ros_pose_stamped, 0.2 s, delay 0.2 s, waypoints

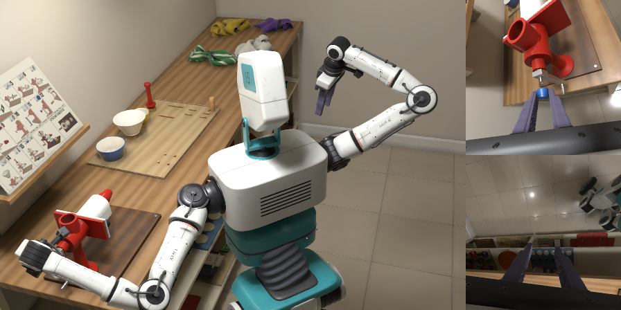R 269 -345 319, 30 0 -96, -48 86 -15, 48. L 135 668 175, 66 -4 -75, -61 -61 -51, 24. Base. Camera -1106 595 1264, 76 -32 -56, -43 -90 -7
right_pose: {position: {x: 0.2688, y: -0.3454, z: 0.3192}, orientation: {x: -0.258, y: 0.955, z: -0.038, w: 0.145}}
right_gripper: {position: 0.0483}
left_pose: {position: {x: 0.1345, y: 0.6680, z: 0.1753}, orientation: {x: -0.836, y: 0.418, z: -0.328, w: 0.140}}
left_gripper: {position: 0.0238}
base: {forward: 0.0000, left: 0.0000, turn_left: 0.000}

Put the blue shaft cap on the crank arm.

right_pose: {position: {x: 0.2687, y: -0.3452, z: 0.3192}, orientation: {x: -0.257, y: 0.955, z: -0.038, w: 0.145}}
left_pose: {position: {x: 0.1423, y: 0.6608, z: 0.1749}, orientation: {x: -0.836, y: 0.418, z: -0.327, w: 0.138}}
left_gripper: {position: 0.0004}
base: {forward: -0.0001, left: 0.0000, turn_left: 0.000}
